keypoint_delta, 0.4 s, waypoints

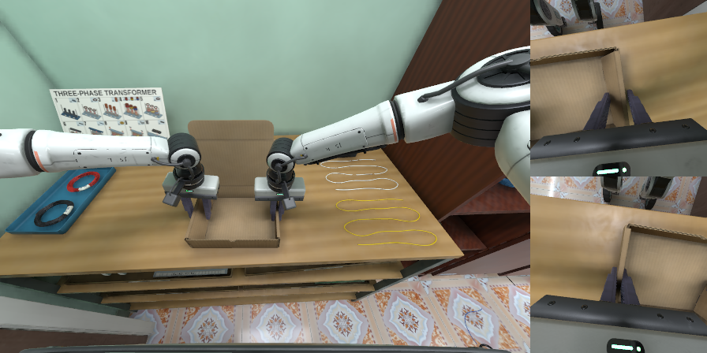R 36 509 298, -1 100 1, -100 -1 -1, 9. L -208 496 298, -13 99 0, -99 -13 0, 40. Base. Head 0 47. Camera 531, 0 73 68, 100 0 0

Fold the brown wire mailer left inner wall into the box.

R502505501492501499501500499 L513504500480491500468501500 B500500500 E500499
